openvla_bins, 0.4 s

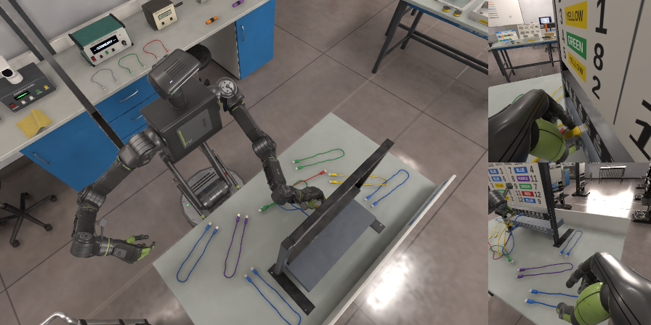R -363 300 1047, 43 -8 90, 79 51 -33, 14, tips 15 26 124, 15 68 125, 7 43 74, -10 41 66, -22 39 59. L 327 192 1165, 51 68 52, -73 67 -16, 3, tips 17 -34 124, 16 -58 126, 6 -45 62, -10 -43 56, -22 -42 51. Base. Camera 1322, -6 -49 -87

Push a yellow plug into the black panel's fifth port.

128 128 128 128 128 128 36 128 128 128 128 128 128 128 128 128 128 128 128 128 128 128 127 128 129 128 128 128 0 127 128 128 128 128 128 128 128 128 128 128 128 128 128 128 128 128 128
